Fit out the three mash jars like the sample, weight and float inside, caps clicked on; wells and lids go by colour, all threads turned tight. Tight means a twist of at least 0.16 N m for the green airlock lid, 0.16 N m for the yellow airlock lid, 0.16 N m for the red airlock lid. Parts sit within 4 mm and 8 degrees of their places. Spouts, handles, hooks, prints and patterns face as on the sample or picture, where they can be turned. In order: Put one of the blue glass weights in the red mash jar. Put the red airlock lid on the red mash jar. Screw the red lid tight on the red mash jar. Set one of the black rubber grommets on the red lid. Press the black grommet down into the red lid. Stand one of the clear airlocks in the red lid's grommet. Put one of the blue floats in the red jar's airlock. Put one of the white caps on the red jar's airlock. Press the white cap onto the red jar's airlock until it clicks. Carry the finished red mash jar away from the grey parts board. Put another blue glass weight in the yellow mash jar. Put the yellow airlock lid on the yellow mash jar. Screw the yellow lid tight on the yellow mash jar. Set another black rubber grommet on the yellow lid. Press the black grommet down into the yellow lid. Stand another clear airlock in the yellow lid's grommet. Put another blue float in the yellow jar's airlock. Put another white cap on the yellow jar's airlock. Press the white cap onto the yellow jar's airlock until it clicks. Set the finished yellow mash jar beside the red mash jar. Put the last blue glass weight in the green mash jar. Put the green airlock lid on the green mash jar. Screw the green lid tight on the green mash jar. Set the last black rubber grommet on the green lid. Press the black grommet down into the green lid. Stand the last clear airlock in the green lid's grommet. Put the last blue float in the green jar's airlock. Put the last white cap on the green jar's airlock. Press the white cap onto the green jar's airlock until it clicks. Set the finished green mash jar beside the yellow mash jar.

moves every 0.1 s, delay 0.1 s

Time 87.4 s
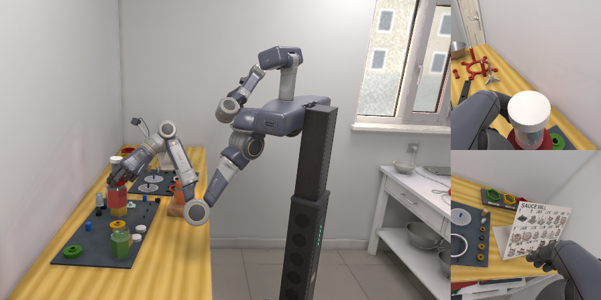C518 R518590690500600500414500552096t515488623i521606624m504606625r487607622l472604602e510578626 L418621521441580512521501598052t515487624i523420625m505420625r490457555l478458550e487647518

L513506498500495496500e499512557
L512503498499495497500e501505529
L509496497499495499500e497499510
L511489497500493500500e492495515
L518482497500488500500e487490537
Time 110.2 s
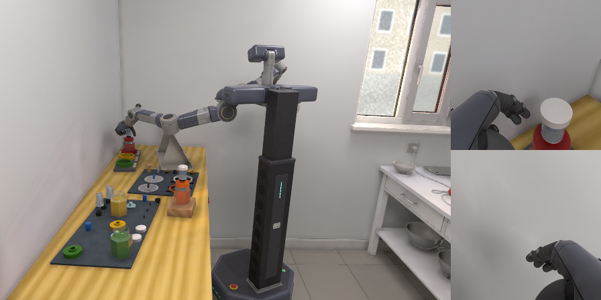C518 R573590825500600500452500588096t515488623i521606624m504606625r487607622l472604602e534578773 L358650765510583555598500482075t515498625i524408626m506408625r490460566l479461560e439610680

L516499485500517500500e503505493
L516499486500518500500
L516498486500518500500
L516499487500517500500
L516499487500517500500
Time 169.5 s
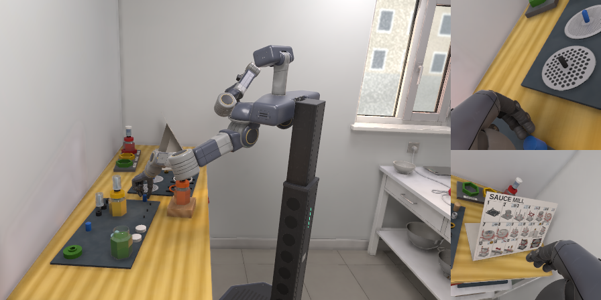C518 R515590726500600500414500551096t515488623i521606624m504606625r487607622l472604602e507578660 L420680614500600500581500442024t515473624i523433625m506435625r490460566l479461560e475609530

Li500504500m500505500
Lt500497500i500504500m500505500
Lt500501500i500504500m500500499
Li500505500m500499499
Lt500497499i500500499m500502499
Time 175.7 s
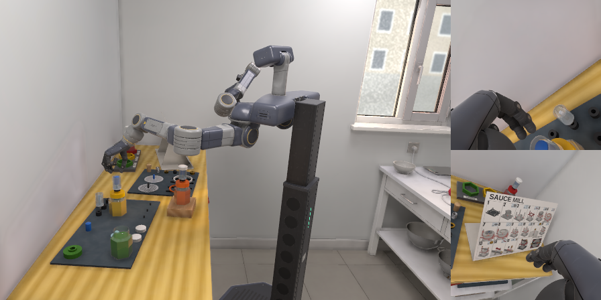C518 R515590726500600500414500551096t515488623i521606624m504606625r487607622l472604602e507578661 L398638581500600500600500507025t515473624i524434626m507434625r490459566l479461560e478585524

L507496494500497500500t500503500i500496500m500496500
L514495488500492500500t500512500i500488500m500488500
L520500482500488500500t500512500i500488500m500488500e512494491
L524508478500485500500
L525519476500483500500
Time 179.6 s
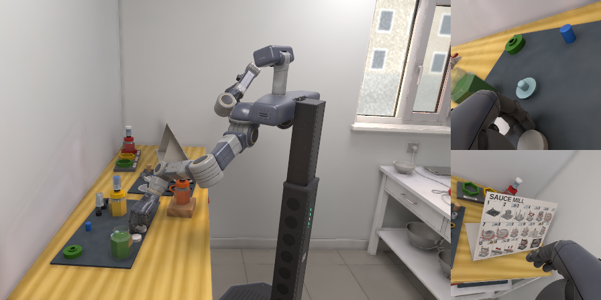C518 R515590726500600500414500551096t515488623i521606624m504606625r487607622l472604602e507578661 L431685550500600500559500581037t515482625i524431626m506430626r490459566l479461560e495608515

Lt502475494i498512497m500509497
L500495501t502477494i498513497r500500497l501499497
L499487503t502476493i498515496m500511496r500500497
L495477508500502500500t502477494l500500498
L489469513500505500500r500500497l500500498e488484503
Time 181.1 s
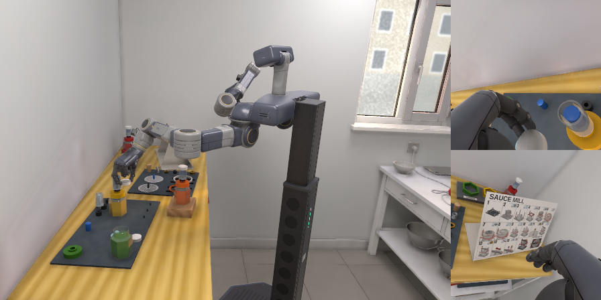C518 R515590726500600500414500551096t515488623i521606624m504606625r487607622l472604602e507578661 L409642571500600500577500564033t515479625i525432626m506430625r490458556l478459551e477587525

L479492523501506500500e482499520
L486502516500504501500e488501514
L493506509500503501500e493505508
Le497505503
L501500500
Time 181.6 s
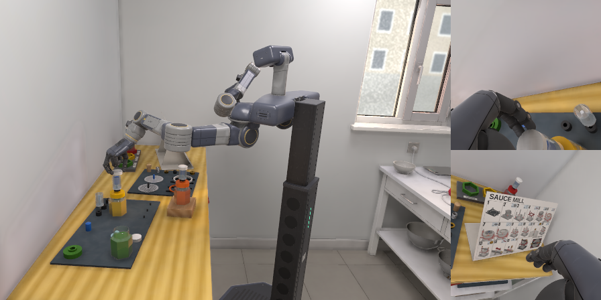C518 R515590726500600500414500551096t515488623i521606624m504606625r487607622l472604602e507578661 L399639581500600500583500556033t515479625i525432626m506430625r490458556l478459551e469586533

hold
hold
L501505500
L500510500501500500500
L500512500
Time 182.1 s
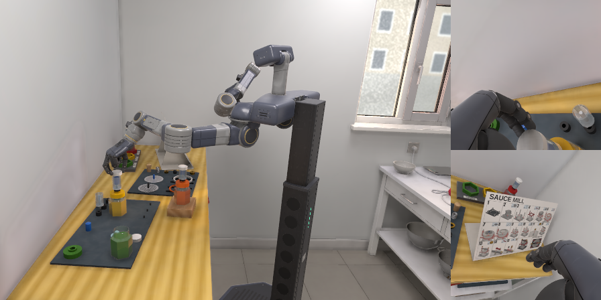C518 R515590726500600500414500551096t515488623i521606624m504606625r487607622l472604602e507578661 L398639581500600500583500556033t515479625i525432626m506430625r490458556l478459551e469587533

L501510500
L501506500
hold
hold
hold
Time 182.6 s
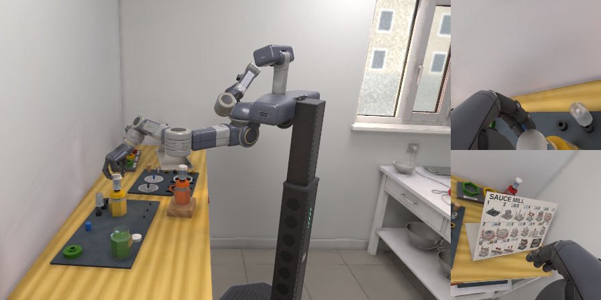C518 R515590726500600500414500551096t515488623i521606624m504606625r487607622l472604602e507578661 L398644581500600501583500556033t515479625i525432626m506430625r490458556l478459551e469590533

L502501501t503481495i498511497m500508497r500499500
L502500501t501493499i499504499m500503499
Lt500501500i500499500m500499500r500501500
L502498500t500502500i500498500m500498500r500501500
L502494500t500502500i500497500m500497500e498494503
L502491501t500503500i500496500m500496500
L502489501t500505500i500492500m500494501r500502502l501502502
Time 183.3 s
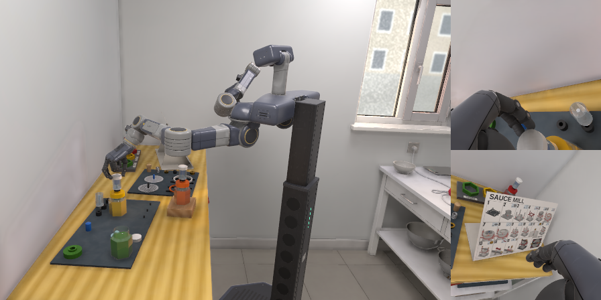C518 R515590726500600500414500551096t515488623i521606624m504606625r487607622l472604602e507578661 L398643581500600501583499556039t515482625i524429626m506428625r490458556l478459551e469589533

L502490500t500502500m500496500r500501506l501502505
L502493500i499497499r500501506l500501504
Lm501499500l500500503
Lr500500502l500499503
Lr500500502
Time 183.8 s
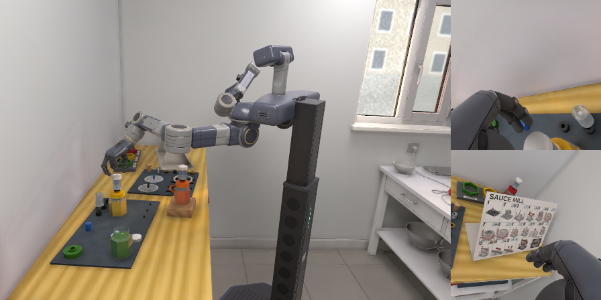C518 R515590726500600500414500551096t515488623i521606624m504606625r487607622l472604602e507578661 L398640581500600501583499556048t515485625i524422625m506423625r490460562l478461555e469587533

Lt500495500i500504500m500504500r500500503l501501503
Lt500487500i500512500m500512500
Lm500512500
Lt500489500i500511500m500511500
Lt501496499i500502500m500503499
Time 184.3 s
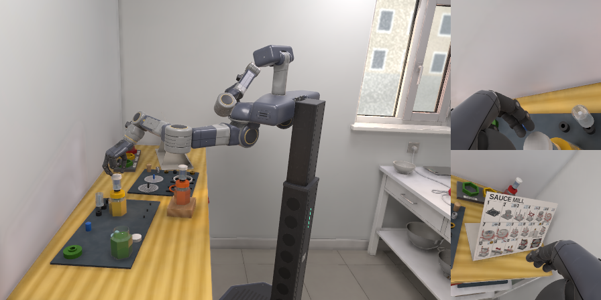C518 R515590726500600500414500551096t515488623i521606624m504606625r487607622l472604602e507578661 L398640581500600501583499556027t515474625i524432625m507432626r490460566l479461559e469587533

Lt500498500i500502500m500503500
Lt500497499i500502500m500503499
Lt501489497i499506499m499507498r500500498l500499498
Lt500499500i500501500m500501500r499500500l500499500
Lt501494498i500503499m500503499r500500499l500500499
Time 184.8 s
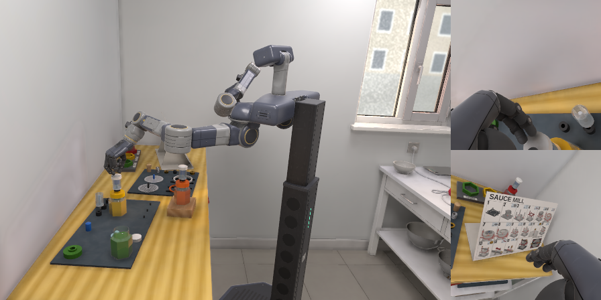C518 R515590726500600500414500551096t515488623i521606624m504606625r487607622l472604602e507578661 L398640581500600501583499556008t516463623i523439625m506441624r490460565l479461558e469587533

Lt499505501i501498500m500498501r500500501l500500501
Li500499501m500498501r500500501
Lt499504502i500499501l500500501
L502499500
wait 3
L502500500
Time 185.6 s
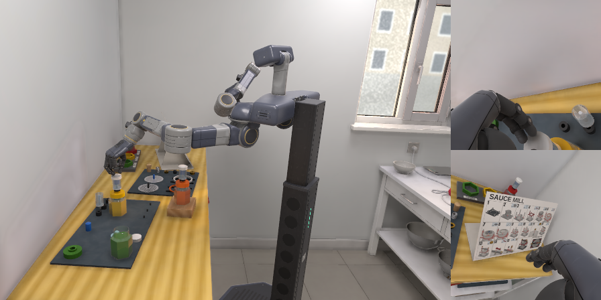C518 R515590726500600500414500551096t515488623i521606624m504606625r487607622l472604602e507578661 L398640581500600501583499556014t515467625i524439626m506439625r490460566l479461559e469587533

hold
hold
L502499501
L502502501
L502506501
L502508500
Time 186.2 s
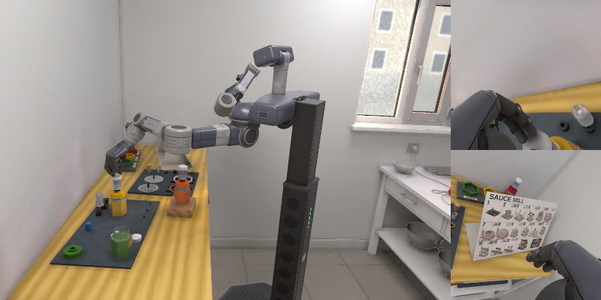C518 R515590726500600500414500551096t515488623i521606624m504606625r487607622l472604602e507578661 L398641581500600501583499556014t515467625i524439625m506439625r490460566l479461559e469588533

L502510500
L501513500
L501516500
L501516500500500498500t501499499m500498500
Lm500498501
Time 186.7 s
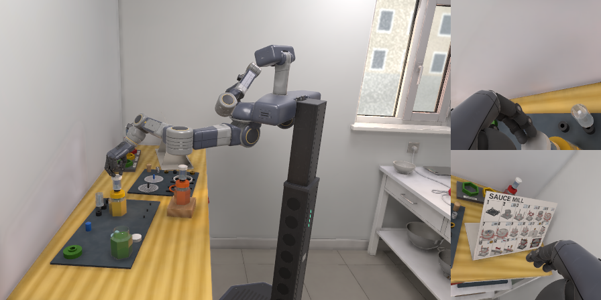C518 R516590726500600500414500551096t515488623i521606624m504606625r487607622l472604602e507578660 L399642581498600501583501556015t514469625i523439625m506440625r490460566l479461559e469589533

Lt502498499
hold
L502514500t502493499i500501500m501500500
L502508500t502495499i500499500m500499500e500499500
L502501500t501497500i500498501m500498501
L501496500t501500501i500498501m500498501
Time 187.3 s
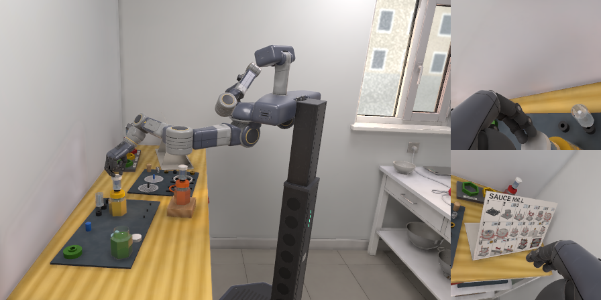C518 R516590726500600500414500551096t515488623i521606624m504606625r487607622l472604602e507578660 L398642581499600500583500556015t514469624i523439625m507439624r490460566l479461559e469589533

L502492500m500498501
L503492500t501501500
hold
hold
hold
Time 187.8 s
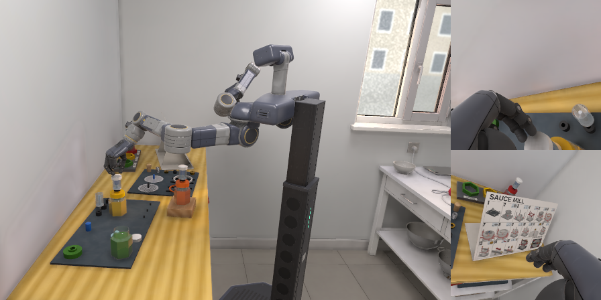C518 R515590725500600500414500551096t515488623i521606624m504606625r487607622l472604602e507577660 L399640581500600501583499556017t515469624i523437626m506437625r490460566l479461559e469587533

hold
hold
L501500500
hold
L501499500
hold
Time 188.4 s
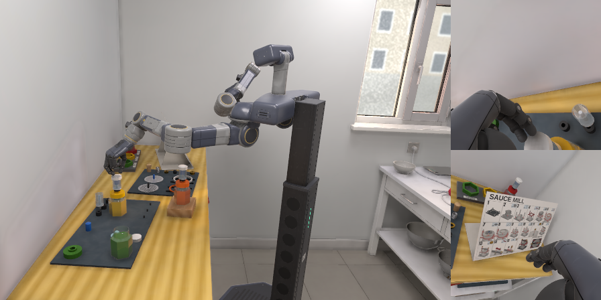C518 R515590726500600500414500551096t515488623i521606624m504606625r487607622l472604602e507577660 L398640581500600501583499556017t515469624i523437626m506437625r490460566l479461559e469587533

hold
hold
L503498498502500501500t500508500i500492500m500492500
L505497495504500503500t500516500i500483500m500484500
L507497492506500504500t500523500i500477500m500477500
L508498491507500505500t500521500i500480500m500480500
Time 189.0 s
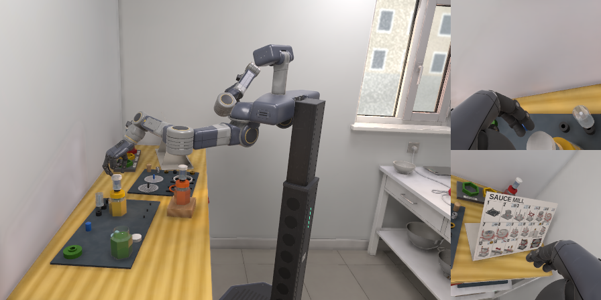C518 R515590726500600500414500551096t515488623i521606624m504606625r487607622l472604602e507577660 L399639580498600505583499556041t515481625i523425626m506425626r490460566l479461559e471588531

L508499491507500505500
L507500492507500505500e516506484
L506503493507500505500
L506505493508500505500
L505507494508500505500
